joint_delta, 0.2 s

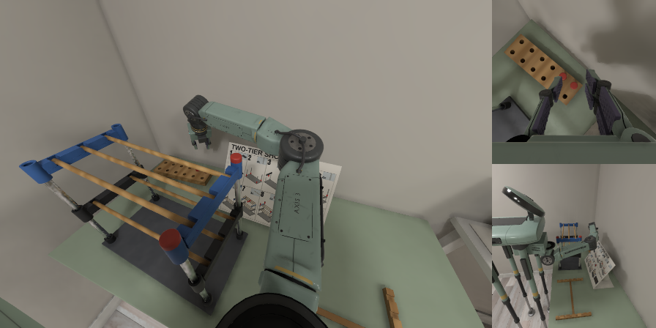R joints 2 104 -89 80 -94 69 38, 772 448 203, 36 34 -87, 68 -73 0, 41. Torso joints 605. Base. Camera 236 29 624, 72 26 -64, 34 -94 0

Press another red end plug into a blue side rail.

R488478452522441481616500 B500500500
